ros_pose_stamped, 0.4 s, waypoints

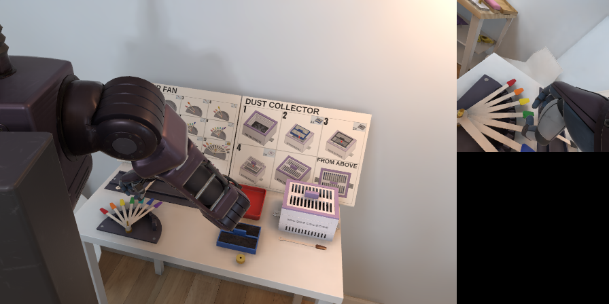R 423 -60 47, 3 3 -100, 54 84 5, 7, tips 15 25 91, 15 54 92, 6 36 62, -8 34 55, -18 33 50. Base. Camera -359 -264 722, 83 -8 -55, -7 -100 5
pose: {position: {x: 0.4232, y: -0.0600, z: 0.0467}, orientation: {x: 0.284, y: 0.958, z: 0.020, w: 0.012}}
gripper: {position: 0.0073}
thumb: {thumb_x: 0.0148, thumb_y: 0.0252, thumb_z: 0.0906}
index: {index_x: 0.0146, index_y: 0.0540, index_z: 0.0916}
middle: {middle_x: 0.0057, middle_y: 0.0361, middle_z: 0.0619}
ring: {ring_x: -0.0084, ring_y: 0.0338, ring_z: 0.0552}
little: {little_x: -0.0182, little_y: 0.0326, little_z: 0.0501}
base: {forward: 0.0000, left: 0.0000, turn_left: 0.000}

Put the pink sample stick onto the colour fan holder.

pose: {position: {x: 0.5295, y: -0.0146, z: 0.0434}, orientation: {x: 0.180, y: 0.984, z: 0.004, w: 0.000}}
gripper: {position: 0.0072}
thumb: {thumb_x: 0.0148, thumb_y: 0.0246, thumb_z: 0.0907}
index: {index_x: 0.0146, index_y: 0.0540, index_z: 0.0915}
middle: {middle_x: 0.0057, middle_y: 0.0361, middle_z: 0.0621}
ring: {ring_x: -0.0088, ring_y: 0.0340, ring_z: 0.0544}
little: {little_x: -0.0181, little_y: 0.0326, little_z: 0.0502}
base: {forward: 0.0001, left: -0.0001, turn_left: 0.000}
